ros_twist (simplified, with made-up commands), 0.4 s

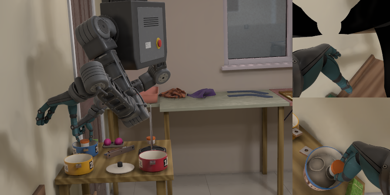R 417 -167 75, 2 2 -100, 82 57 2, 30, tips 14 12 124, 14 70 125, 6 45 63, -10 43 56. L 2 541 362, 27 -1 -96, -96 0 -27, 96, tips 15 12 123, 21 -106 124, 4 -106 125, -12 -107 122. Base. Camera -773 1516 671, 42 -89 -19, -90 -42 -6

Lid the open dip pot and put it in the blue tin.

right_twist: {linear: {x: 0.000, y: 0.000, z: -0.059}, angular: {x: 0.00, y: 0.00, z: 0.00}}
right_gripper: {position: 0.015}
right_thumb: {thumb_x: 0.000, thumb_y: 0.000, thumb_z: 0.000}
right_index: {index_x: 0.000, index_y: 0.000, index_z: 0.000}
right_middle: {middle_x: 0.000, middle_y: 0.000, middle_z: 0.000}
right_ring: {ring_x: 0.000, ring_y: 0.000, ring_z: 0.000}
left_twist: {linear: {x: 0.000, y: 0.000, z: 0.000}, angular: {x: 0.00, y: 0.00, z: 0.00}}
left_gripper: {position: 0.096}
left_thumb: {thumb_x: 0.000, thumb_y: 0.000, thumb_z: 0.000}
left_index: {index_x: 0.000, index_y: 0.000, index_z: 0.000}
left_middle: {middle_x: 0.000, middle_y: 0.000, middle_z: 0.000}
left_ring: {ring_x: 0.000, ring_y: 0.000, ring_z: 0.000}
cmd_vel: {linear: {x: 0.000, y: 0.000}, angular: {z: 0.000}}
